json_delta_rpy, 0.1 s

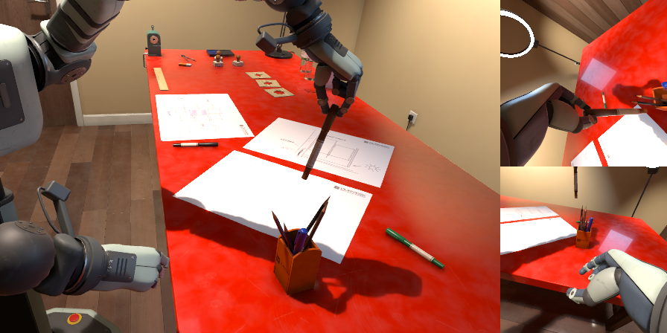R 536 -32 118, -38 52 -76, 84 54 -5, 19, tips 13 17 104, 12 61 105, 6 36 62, -8 34 56. L 691 259 314, -2 19 -98, -99 -14 -1, 3, tips 13 -29 105, 13 -51 106, 6 -37 55, -8 -35 49. Camera 845 -316 525, -40 77 -50, 87 50 7

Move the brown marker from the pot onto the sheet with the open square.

{"right": {"position": {"x": -0.2, "y": 0.4, "z": 0.1}}, "left": {"position": {"x": -13.3, "y": 18.9, "z": -9.6}, "rotation": {"roll": -1.1, "pitch": 0.0, "yaw": 1.2}, "grip": 0.00}}
